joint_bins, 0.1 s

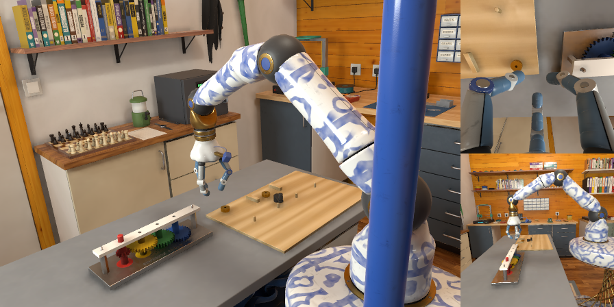R joints -16 42 -5 78 3 61 -62, 583 121 105, 1 -1 -100, 30 95 0, 37, tips 0 -30 146, 21 12 146, -21 12 146. Torso joints 505. Base. Camera -392 524 573, 85 -41 -33, -46 -89 -7

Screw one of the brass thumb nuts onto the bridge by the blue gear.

133 129 130 129 127 125 116 52 128 128 128 128 128 128 128 128 128 128 128 128 128
